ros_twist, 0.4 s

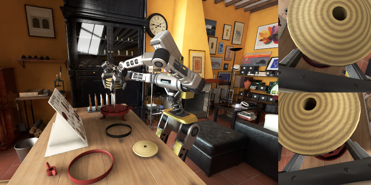R 438 -304 257, -8 53 -84, 99 14 0, 95. L 422 -197 255, 7 -53 -85, -99 -14 0, 95. Base. Camera 742 758 425, -46 -86 -20, -88 47 2

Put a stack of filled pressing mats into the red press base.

right_twist: {linear: {x: 0.000, y: -0.001, z: -0.110}, angular: {x: 0.00, y: 0.00, z: 0.00}}
right_gripper: {position: 0.094}
left_twist: {linear: {x: 0.000, y: 0.000, z: -0.109}, angular: {x: 0.00, y: 0.00, z: 0.00}}
left_gripper: {position: 0.094}
cmd_vel: {linear: {x: 0.000, y: 0.000}, angular: {z: 0.000}}
